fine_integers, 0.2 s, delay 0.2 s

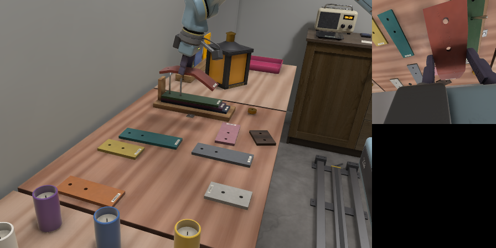R 677 -224 167, 22 0 -97, -1 -100 0, 56. Base. Camera 359 673 459, 28 -85 -44, -94 -34 5
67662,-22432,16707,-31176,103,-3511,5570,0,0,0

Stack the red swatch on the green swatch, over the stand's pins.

70100,-30179,15508,-31180,70,-3550,5223,-1,13,0
